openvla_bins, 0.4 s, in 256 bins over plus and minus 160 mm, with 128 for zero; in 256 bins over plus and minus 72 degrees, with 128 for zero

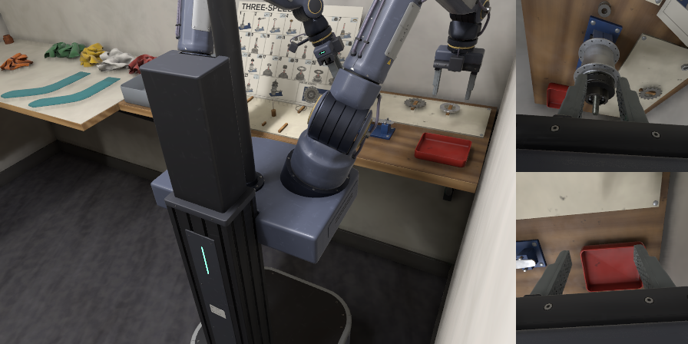R 534 -220 1112, 9 81 59, 86 24 -46, 72. L 246 -279 1196, 49 77 41, 29 -58 76, 34. Base. Camera 1501, -9 -81 -58

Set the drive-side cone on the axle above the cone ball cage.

128 128 128 128 128 128 167 132 178 166 127 136 127 79 128 128 128
